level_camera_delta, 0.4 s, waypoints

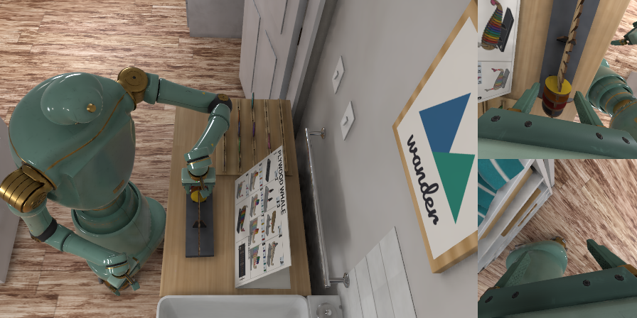R -349 1591 431, 0 100 0, -52 0 -86, 110. L -75 1273 666, -2 100 0, -100 -2 -7, 67. Base. Camera 2200, 4 85 53, 100 -5 0

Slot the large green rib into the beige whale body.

R500500500500500500500 L542469570500451500500 B500500499
